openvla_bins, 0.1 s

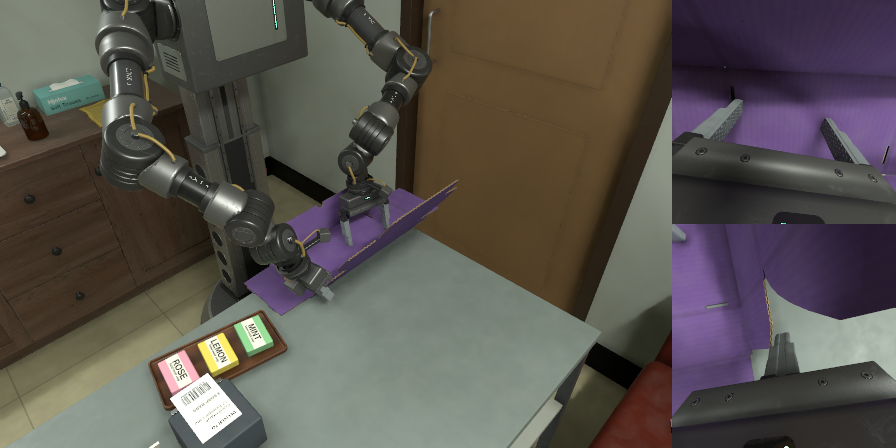R -20 156 1089, 48 56 67, 67 26 -70, 0. L 83 21 1298, 17 88 44, -84 36 -40, 110. Base. Camera 1609, -5 -79 -61

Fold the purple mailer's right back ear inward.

124 124 133 119 134 121 1 128 128 128 128 128 128 255 128 128 128
